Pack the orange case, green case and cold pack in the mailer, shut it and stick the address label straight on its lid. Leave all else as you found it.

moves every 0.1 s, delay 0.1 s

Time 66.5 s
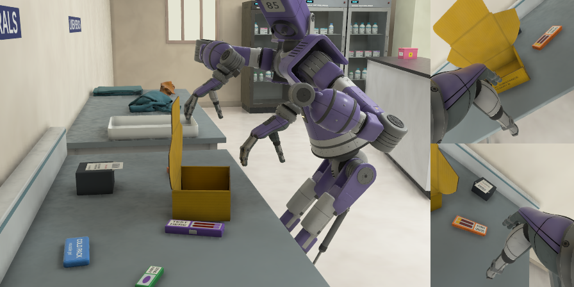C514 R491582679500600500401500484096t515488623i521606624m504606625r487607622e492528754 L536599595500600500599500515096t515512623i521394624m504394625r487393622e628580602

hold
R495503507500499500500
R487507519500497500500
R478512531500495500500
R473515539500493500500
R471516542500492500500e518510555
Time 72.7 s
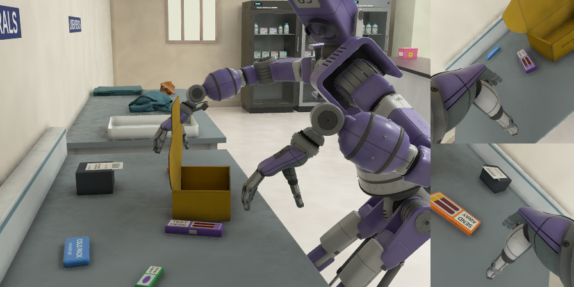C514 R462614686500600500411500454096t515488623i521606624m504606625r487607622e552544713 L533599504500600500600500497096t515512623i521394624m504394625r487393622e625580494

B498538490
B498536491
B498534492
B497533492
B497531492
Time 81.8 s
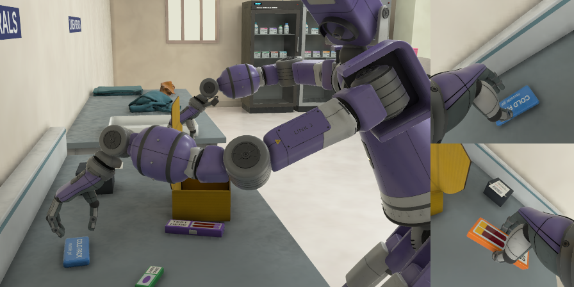C514 R473603661500600500403500474043t515518624i521575625m504576625r487575621e567541670 L421614506500600500597500524056t515488624i521417625m504418625r488419622e518572490

R542491464500512500500
R539493461500511500500 Lm500498500
R536494456500510500500
R530495452499509499500
R522497449499507499500e493498499
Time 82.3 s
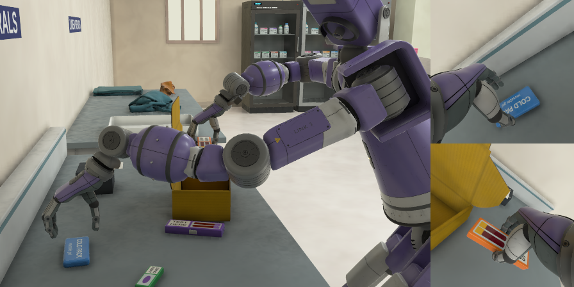C514 R494599641499600501400499494043t515518624i521575625m504576625r487575621e584538676 L421614506500600500597500524073t515498624i521409625m504409625r488409622e517571490

R515498446500506499500e478495496
R507499443500504500500
R501500444
R495502444499501499500
R492502443
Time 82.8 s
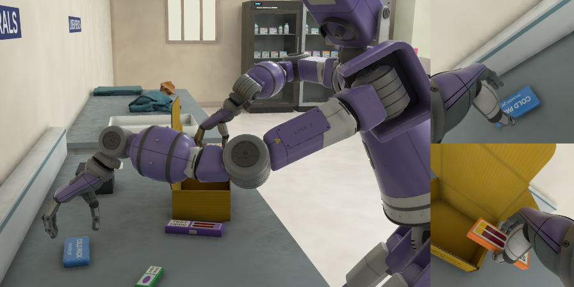C514 R499598616500600501400500502043t515518624i521575625m504576625r487575621e572537673 L421614505500600500597500524073t515498624i521409625m504409625r488409622e517571490

R490502445e448500472
R490502446e450501467
R492502454e459501469
R495502465e471502475
R497500482e485501486
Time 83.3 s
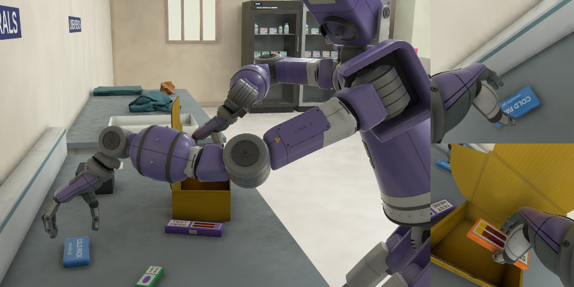C514 R494599587501600500400501503043t515518624i521575625m504576625r487575621e546538658 L421614505500600500597500524073t515498624i521409625m504409625r488409622e517571490

Re496501496
hold
hold
hold
R499515500 L500512500
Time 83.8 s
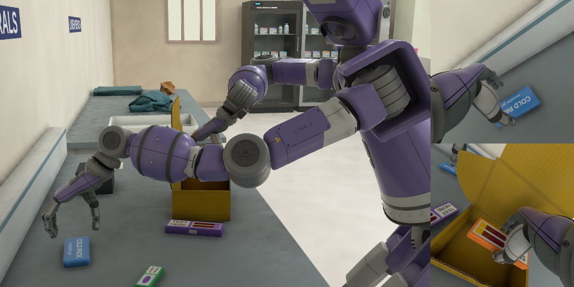C514 R494599584500600500400500502043t515518624i521575625m504576625r487575621e543539654 L421614506500600500597500524073t515498624i521409625m504409625r488409622e517571490

R498529500500499500500 L501523500
R498540500e498519497 L501529501
R499539500e498518496 L500524500
R500539500e498520495 L500520500
R501536499e499520495 L500514500
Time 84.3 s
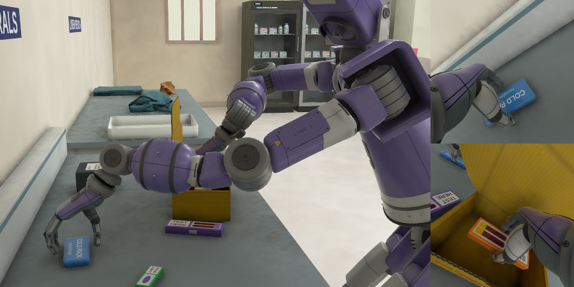C514 R493615584501600500400501502042t515518624i521575625m504576625r487575621e542546653 L421625505500600500597500524073t515498624i521409625m504409625r488409622e518573492

R500528500e500515496 L500507500
R500519500
R500509500 L500501500500499500500
hold
hold
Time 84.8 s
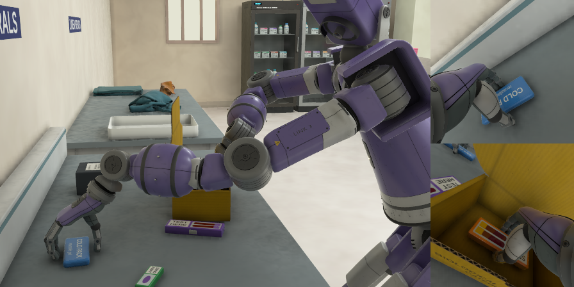C514 R493626584500600500400500502042t515518624i521575625m504576625r487575621e542553651 L421627506500600500597500525073t515498624i521409625m504409625r488409622e518574494

Rt499511498i499493499m500498500r501498500 Lt500496500i500503500m500503500r500502500
Rt500504500i500498500m500499500r500499500 Lt500491500i500509500m500509500r500507500
Rt500499500i500501500m500501500r500501500 Lt500487500i500512500m500512500r500511500
Rt500499500i500501500m500501500r500501500 Lt500488500i500512500m500512500r500511500
Rt500499500i500502500m500502500r500502500 Lt500488500i500512500m500512500r500512500
R500498500t500498500i500502500m500503500r500503500 Lt500490500i500512500m500512500r500512500
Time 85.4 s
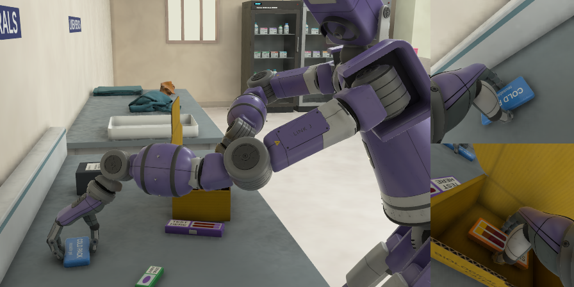C514 R493626584500600500400500502046t515516624i521577626m504577625r487577621e542553651 L421627506500600500597500525051t515487624i521421625m504421625r488420622e518573494

R500489500t500494500i500506500m500506500r500506500 Lt500490500i500512500m500512500r500513500
R500479500t500494500i500506500r500507500 Lt500490500i500513500m500512500r500513499
R499469500m500504500r500505500 Lt500489500i500514500m500512500r500513499
R499462500e500477505 Lt500494500i500508500m500506500r500507499
R499457500e500474505 L501502500t499501499i500508499m500506499r500506500
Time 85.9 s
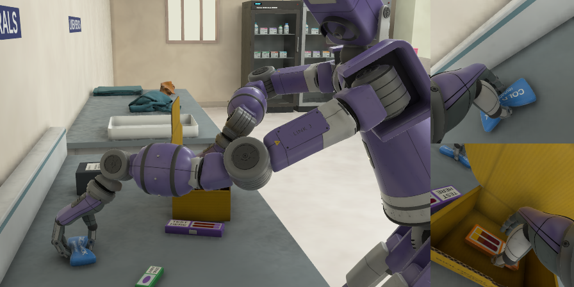C514 R493618584500600500400500502058t515511624i521583626m504583625r487584621e542549653 L421627506500600500597501525030t516480625i521434627m504436626r487436622e518573494

R500456500e501475504 Lt499493498i500508498m500503499r500508500
R501461500e502479503 Lt500487497i500509497m500504498
R500470500e502484503 Lt500486498
R500484500e501490502 Lm500502499
R499494500
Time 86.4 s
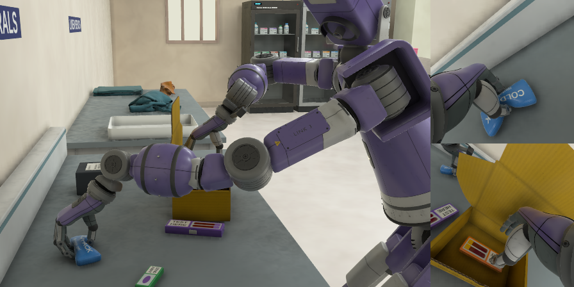C514 R493597584500600500400500502059t515510625i521584626m504584625r487584621e543538655 L421627506500600500597500525018t516475624i521443625m504442625r487445623e518574494

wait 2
Lt500491498i500504499r501503499
hold
R501498501 L499499500
R507488504 L499489500m500502500r500503499
R513476508 L500476500
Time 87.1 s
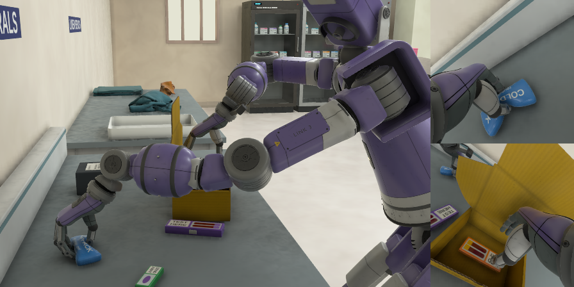C514 R493596584500600500400500502059t515510625i521584626m504584625r487584621e543536655 L421627506500600500597500525016t516474624i521444625m504442625r487445622e518574493

R519465514499500501500 L503466500
R520460520497501501500 L507464501i499504499
R514459529492502501500 L517463503
R505463536488503501500 L529464504
R497471540484503502500e557501528 L539466505e515511472
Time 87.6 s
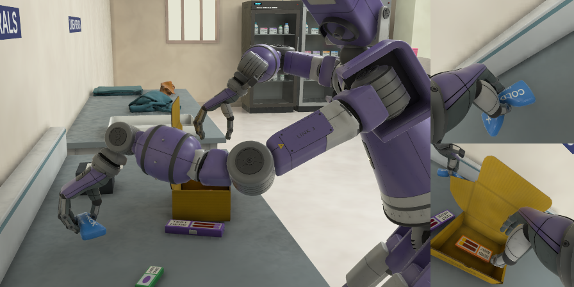C514 R501577594499600492400499503059t515510625i521584626m504584625r487584621e556530664 L426610506499600500597501525015t517474624i521444625m504443625r487445622e519574488

R490479540483504502500e552505523 L543468505r501503499
R485485538482504502500e541506515 L545470505500501499500
R481488537482504502500 L547471506
R477490534482505503500 L548473506501502499500
R474491529482505503500 L548475505501503499500i500504499
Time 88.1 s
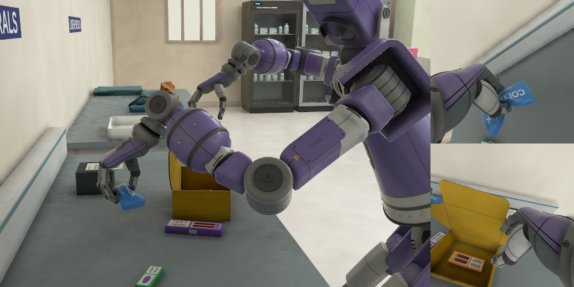C514 R494568613494592462401497511059t515510625i521584626m504584625r487584621e580533675 L449594509499600500597501524015t517474624i521444625m504443625r487446622e527579475

R471494525482504503500 L550479504500504499500
R469495521483504503500 L550482504500506498500e511503484
R469496518485504503500 L552484504500507499500t499491499m500502500r500503499e511494476
R474497513488504502500 L553486505500507499500e510484468
R485499507493503502500 L553489508500508499500e508478468
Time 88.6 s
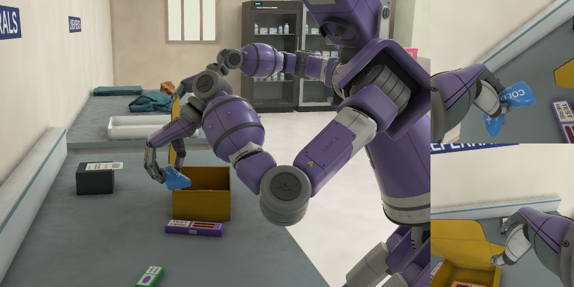C514 R479564623486577438402497518059t515510625i521584626m504584625r487584621e581535675 L475584511498600500599502515014t517473624i521445625m504443625r487446622e533581466

R494500502 L552492514500508498500t499491498i500505499m500502499r500504499e504476474
L545496525500508498500t499491498m500503499e494477489
L536500537500507498500r501504499e482479505
L522506547501506499500t499490498i500505499r501504499e474484521
L509509553e469484531
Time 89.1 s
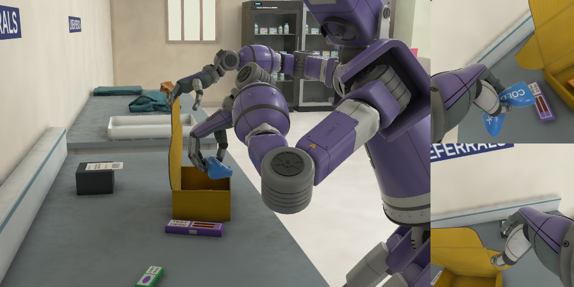C514 R476564624484574435402496521059t515510625i521584626m504584625r487584621e579536675 L497582523499600499600501502012t517473625i521446625m504445625r487447623e533570457

L499512554501502499500e469483536
L494512554i499505498m500503499r500504499e469478539
L492513553t499490497e473477540
L492512552500501500500e477475541
L492512553t499490498i500505499e480476543
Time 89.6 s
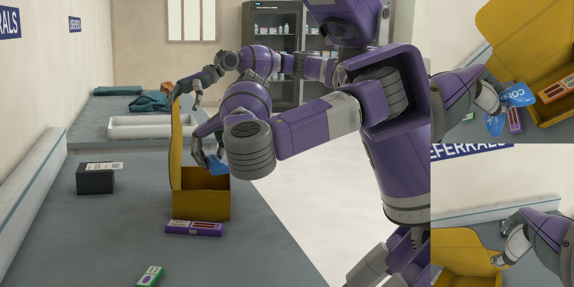C514 R476563624484574435402496521059t515510625i521584626m504584625r487584621e579536675 L496588550500600500600500500010t517472625i521447625m504446625r487449623e517561475

L492513553e485486546
L492513552501501500500e492499548
L493512552r501504499e496504547
L494511544t499491498m501502500e499504540
L495508534t498492498i500504499e501503531
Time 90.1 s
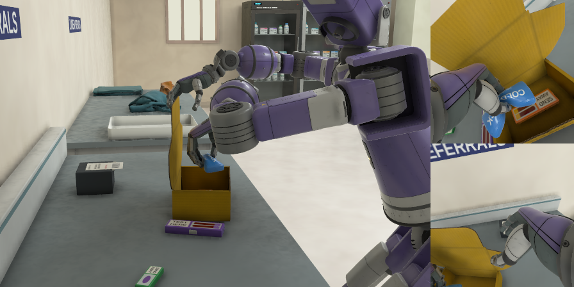C514 R476564624484574435402497521059t515510625i521584626m504584625r487584621e579536675 L492595577500600500600500498010t517472625i521447626m504446625r487450623e511555500

L497504520t498493499i500503499
L499501507501501500500
Lt498493499
hold
hold
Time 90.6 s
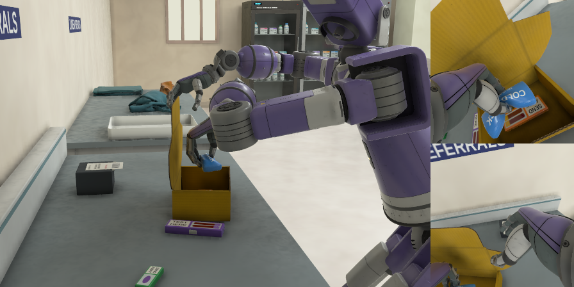C514 R476564624484574435402496521059t515510625i521584626m504584625r487584621e579536675 L491597584500600500600500497013t517474626i521447626m504447625r487450623e511556508

hold
L500512500
L500525500
L500534500
L500534499
L500532499e504513500
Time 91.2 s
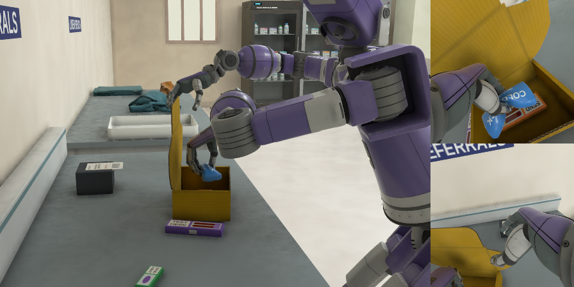C514 R476564624484574435402496521059t515510625i521584626m504584625r487584621e579536675 L491605584500600500600500497013t517475626i521447626m504447625r487450623e512561508

L500528500e504510500
L500521500e503508501
L500515500
L500508500
hold
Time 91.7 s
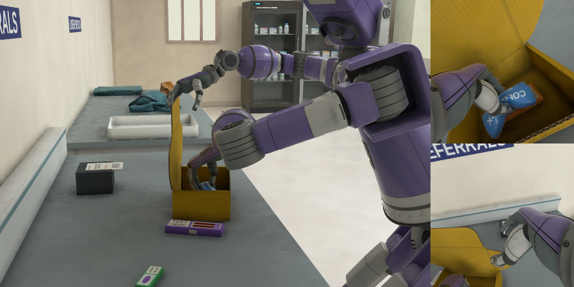C514 R476564624484574435402497521059t515510625i521584626m504584625r487584621e579536675 L491619584500600500600500497013t517475626i521447626m504447625r487450623e514566507

hold
hold
Lt498494499i500499500m499498501r500499500
L500499500t498505500i500486502m499485502r499488501
Lt498516499i500477501m500476501r499469501
Lt499518498i499475499m500474499r500469499
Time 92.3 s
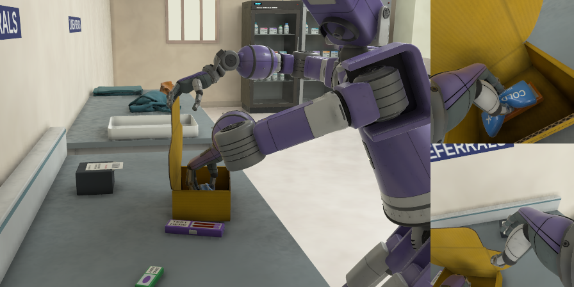C514 R476564624484574435402496521059t515510625i521584626m504584625r487584621e579536675 L491619584500600500600500497025t516478626i521438628m504438627r486442624e514567507

L500499500t499516498i499477497r502477497
Li499482496m500487498r503488497
Lt500503500i500492499r501493498
Lt500499500i501499500m500495500r500496500
hold
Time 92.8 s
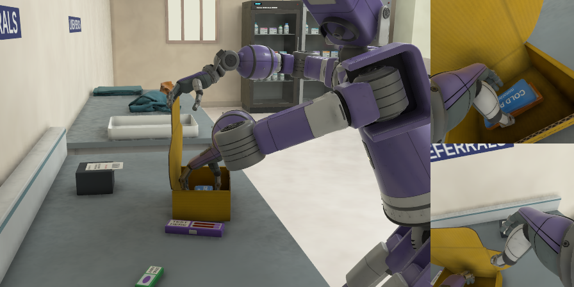C514 R476564624484574435402496521059t515510625i521584626m504584625r487584621e579536675 L491619584500600500600500497070t515496624i520409625m504413625r488412621e514567507

hold
Lr500501500
L500498500
L500487500
L500474500
L500460500
L502452496e492475498
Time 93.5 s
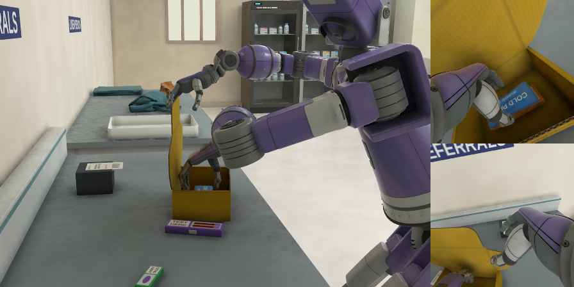C514 R476564624484574435402496521059t515510625i521584626m504584625r487584621e579536675 L491614584500600501600500497068t515495624i521411625m504411626r487411622e514565507

L509457482499502500500
L516469466499503500500
L522483454500505500500
L523492448500505500500
L520498446499505499500e510497444
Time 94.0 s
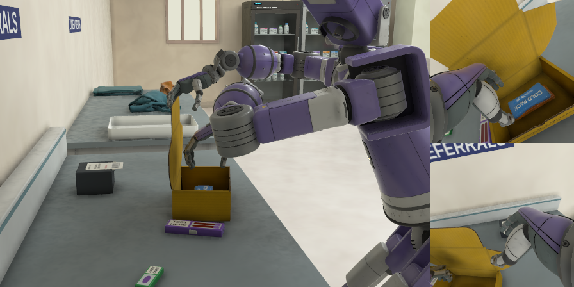C514 R476564624484574435402496521059t515510625i521584626m504584625r487584621e579536675 L496596575499600500600501494068t515495624i521411625m504411626r487411622e511557496

L515499445499505499500e514493440
L504500444500505499500
L494501444500504499500
L481501446500503500500
L473502450499503500500
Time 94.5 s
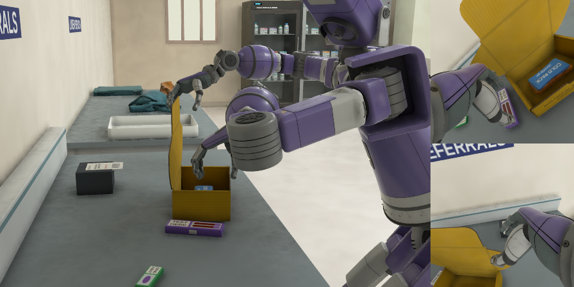C514 R476564624484574435402496521059t515510625i521584626m504584625r487584621e579536675 L501595544500600501599500485068t515495624i521411625m504411626r487411622e521554465

L466503452e533487457
L464503454500502500500e530487466
L464504455e528489471
L466507453500501500500
L470509453500502500500
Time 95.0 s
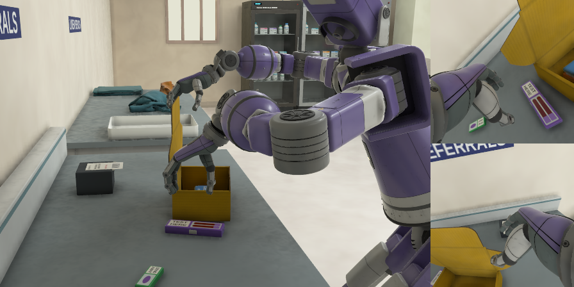C514 R476564624484574435402497521059t515510625i521584626m504584625r487584621e579536675 L485596520500600500598500481068t515495624i521411625m504411626r487411622e537549444

L472513451
L476516450500501500500
L480519450500502500500
L483522449
L486524451500501501500
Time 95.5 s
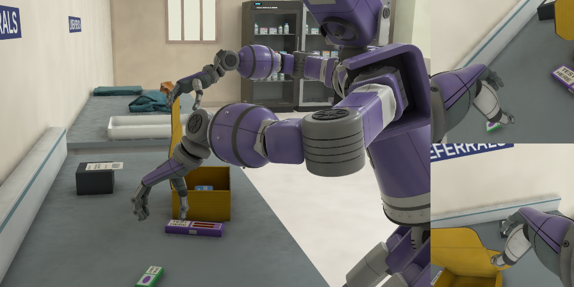C514 R476564624484574435402496521059t515510625i521584626m504584625r487584621e579536675 L472603495501600500597499478068t515495624i521411625m504411626r487411622e548547435

L491523457500501501500
L495519467
L498511481
L499504493
hold
